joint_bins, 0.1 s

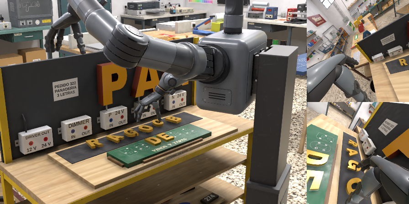R joints 26 75 -54 105 75 -29 -7, 544 -294 100, 0 2 -100, 77 63 2, 92, tips 17 -8 123, 29 101 125, 6 101 125, -13 40 66. L joints 79 96 -48 102 -87 80 -151, 533 276 541, 0 0 -100, -100 0 0, 96, tips 17 13 122, 29 -106 123, 6 -107 125, -18 -107 121. Torso joints 829. Camera -373 1340 793, 46 -84 -31, -88 -48 -1

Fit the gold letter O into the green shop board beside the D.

117 118 140 129 91 115 171 245 128 128 128 128 128 128 128 128 128 128 128 128 128 128 128 128 128 128 128 255 128 128 128 128 128 128 128 128 128 128 128 128 128
